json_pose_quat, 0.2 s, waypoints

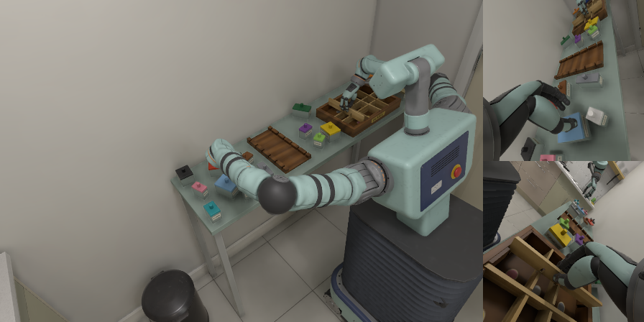R 518 -214 70, 0 5 -100, 9 99 5, 0, tips 13 31 104, 20 43 106, 5 44 105. L 458 423 143, 0 0 -100, -70 72 0, 26, tips 12 -20 105, 20 -59 105, 5 -58 106. Base. Camera -300 809 978, 65 -35 -68, -57 -81 -13
{"right": {"position": [0.518, -0.214, 0.070], "rotation": [0.002, -0.045, -0.999, -0.027], "gripper": 0.000, "thumb": [0.013, 0.031, 0.104], "index": [0.020, 0.043, 0.106], "middle": [0.005, 0.044, 0.105]}, "left": {"position": [0.458, 0.423, 0.143], "rotation": [0.001, 0.376, -0.927, 0.000], "gripper": 0.026, "thumb": [0.012, -0.020, 0.105], "index": [0.020, -0.059, 0.105], "middle": [0.005, -0.058, 0.106]}, "base": [0.000, 0.000, 0.000]}

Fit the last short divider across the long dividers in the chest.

{"right": {"position": [0.518, -0.215, 0.061], "rotation": [0.005, -0.045, -0.999, -0.028], "thumb": [0.018, 0.064, 0.085], "index": [0.015, 0.025, 0.097], "middle": [0.004, 0.030, 0.095]}, "left": {"position": [0.459, 0.423, 0.143], "rotation": [0.002, 0.371, -0.928, -0.001], "gripper": 0.025, "middle": [0.005, -0.057, 0.106]}}
